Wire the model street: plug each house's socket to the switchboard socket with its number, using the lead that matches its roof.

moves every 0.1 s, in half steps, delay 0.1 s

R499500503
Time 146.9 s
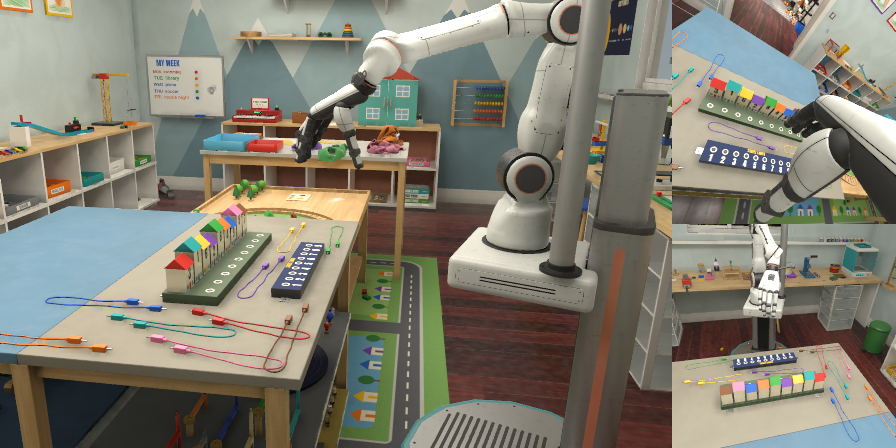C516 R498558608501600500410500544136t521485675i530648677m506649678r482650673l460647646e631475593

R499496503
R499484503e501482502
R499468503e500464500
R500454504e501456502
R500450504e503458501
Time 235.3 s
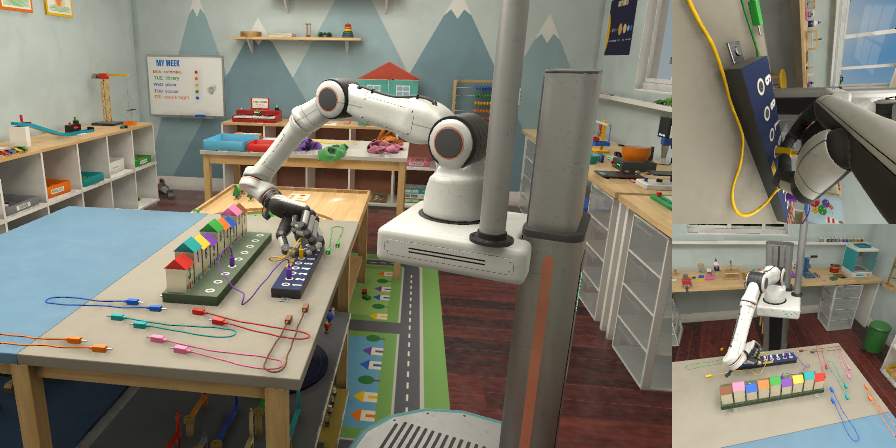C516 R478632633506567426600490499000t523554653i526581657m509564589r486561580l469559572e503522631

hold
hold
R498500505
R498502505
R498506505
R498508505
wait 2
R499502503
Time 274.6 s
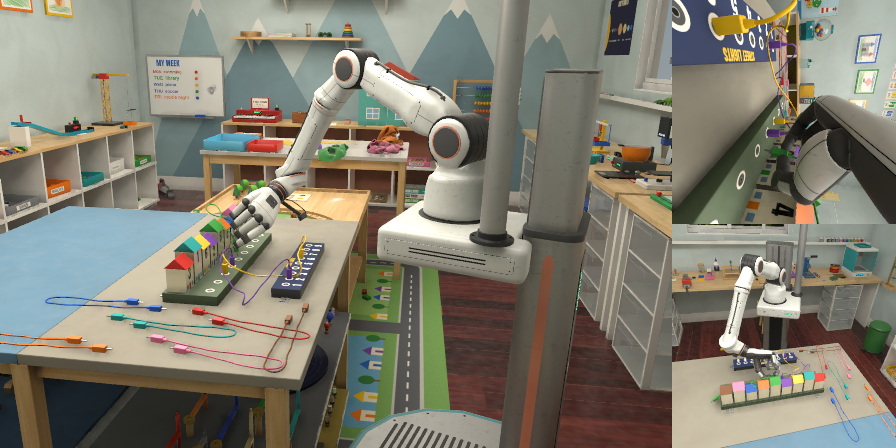C516 R430625630426564478517487402000t525552654i526581657m509564589r486561579l469560572e514504634

R498506505
R498510505
R498512505
R498512505
R498512505
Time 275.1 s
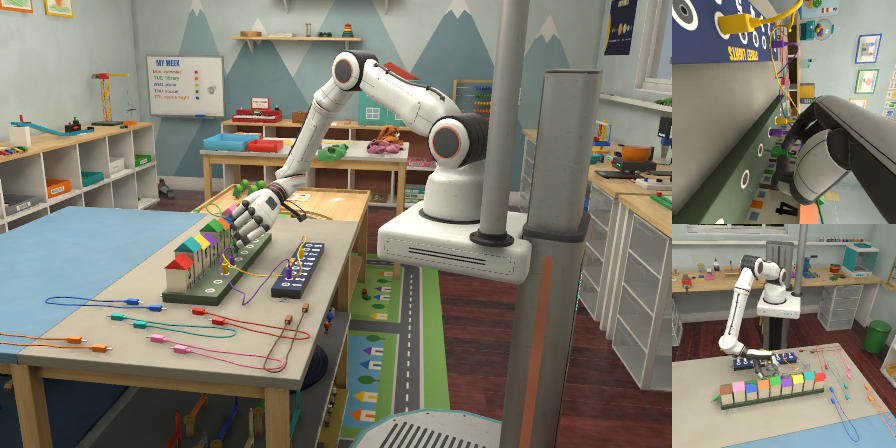C516 R430626631426564478517487402000t525552654i526581657m509564589r486561579l469560572e514505635

R500512504
R502508504
R502506505i501494497
R504508505t501506498i501493497
R506508504t501508497i501492496
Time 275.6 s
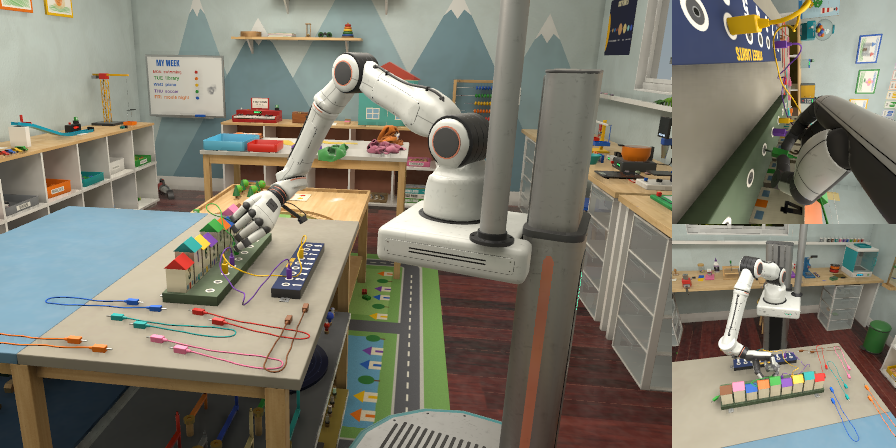C516 R431628631426564478517487402000t524552654i526581657m509564589r486561579l469560572e514506636

R508508503t501507497
R509506505t501505498i501495497
Rt501506498i501494497
R501506502t501507497i501493496
R498506501t502508497i502491496
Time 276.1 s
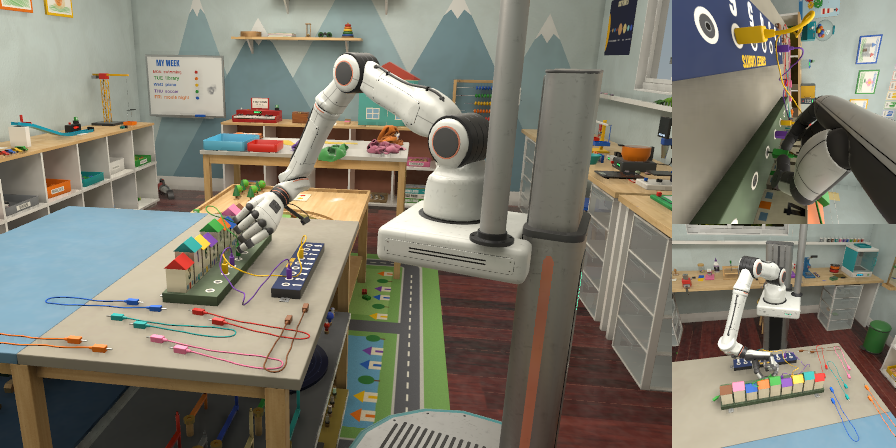C516 R432629631426564478517487402000t524552654i526581657m509564589r486561579l469560572e514506636

Rt502509496i502490495
Rt502510496i502489495
R499506503t502511495
hold
Rt502512495i502488494l500499501
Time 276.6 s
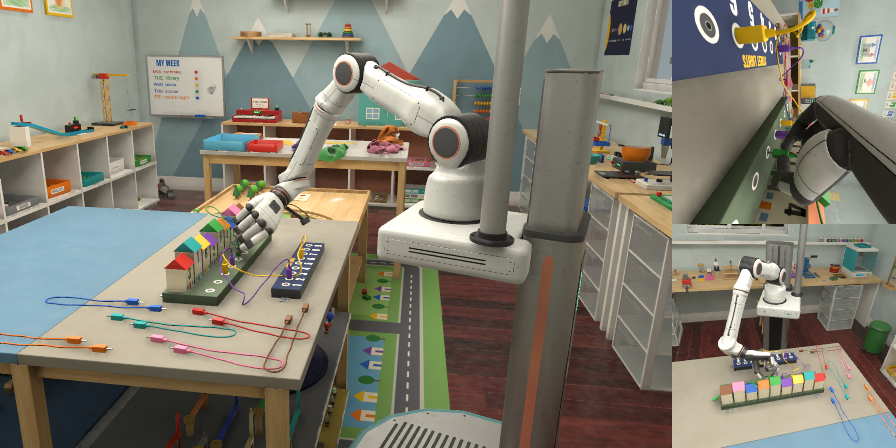C516 R432629631426564478517487402000t524552654i526581657m509564589r486561579l469560572e514506636

Rt503521489i504480488m500500502r500499501l501499502
R498504501t505529484i506473482
R500504500t505529483i506472481m500500501l501500500
Rm500500499r499501499
R498506501502500499500
R496510502
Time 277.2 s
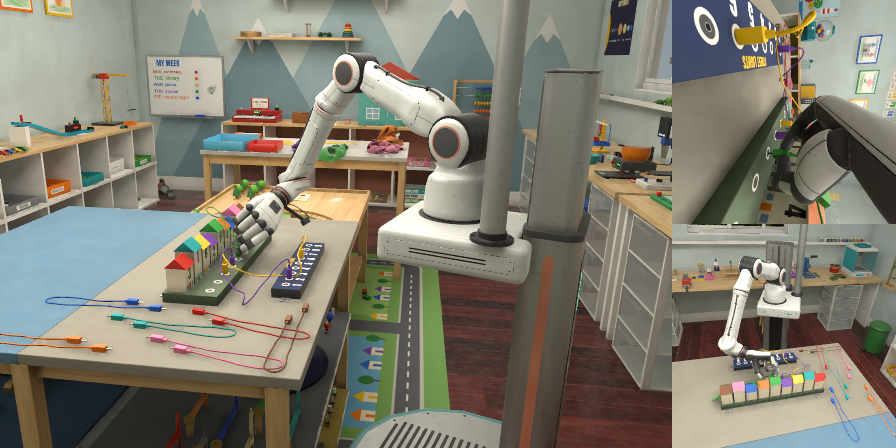C516 R432629631426564478517487402000t523553654i526581657m509564590r486561580l469559573e514506636

R499514503
R499516503
R499516503
R499516503
R499518503
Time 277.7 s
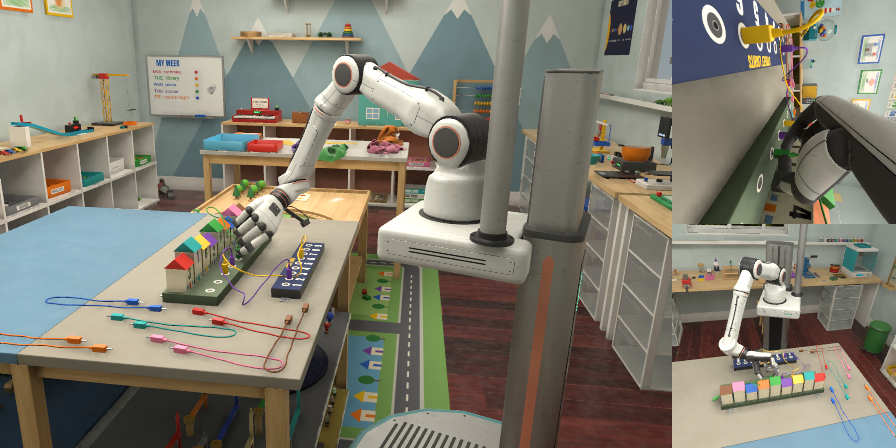C516 R432631631426564479517487402000t522553654i526581657m509564589r485561580l469559573e514508636

R499520503
R499522503
R499520503
hold
R501520502
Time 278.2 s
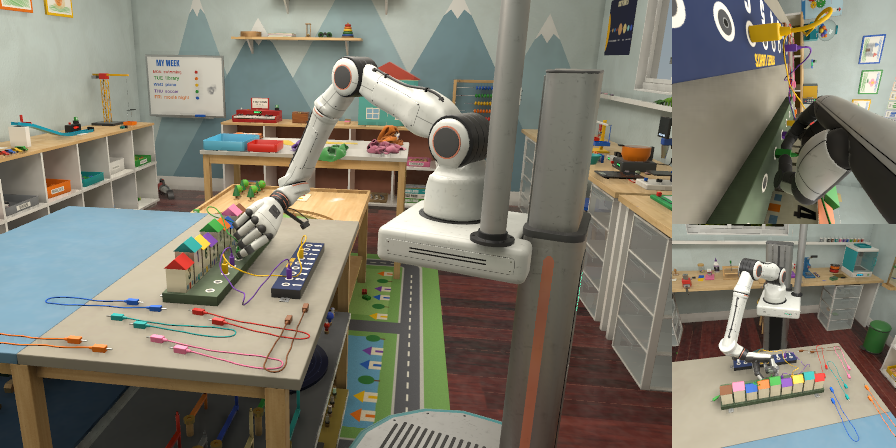C516 R432632631426564479517488402000t521554653i526582657m509564589r485561580l469559573e513509637

R500516500
R500514500
R501512502
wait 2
R501506502
R501500502
R501498502
hold
